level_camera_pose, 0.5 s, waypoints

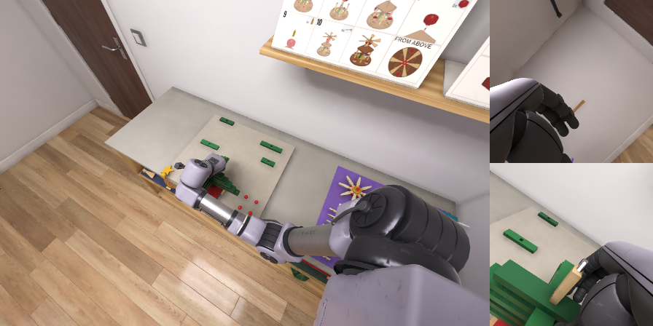R -138 707 410, -10 99 8, 43 -3 90, 33, tips 15 23 124, 23 71 125, 5 70 125, -12 42 57, -28 40 52. L -422 550 -168, -64 72 27, 57 67 -47, 42, tips 15 -18 124, 23 -76 125, 5 -75 125, -13 -76 122, -34 -76 109. Base. Head -60 58. Camera 894, 0 84 54, 100 0 0
R465677353490599508543497590033t500500500i500500500m500500500r500500500l500500500 L394637208436572527557567453042t500500500i500500500m500500500r500500500l500500500 B500500500 E500500

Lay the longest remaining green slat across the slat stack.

R468673352490599508543497590036t500499500i500501500m500503500r500498509l501498507 Lm500501500
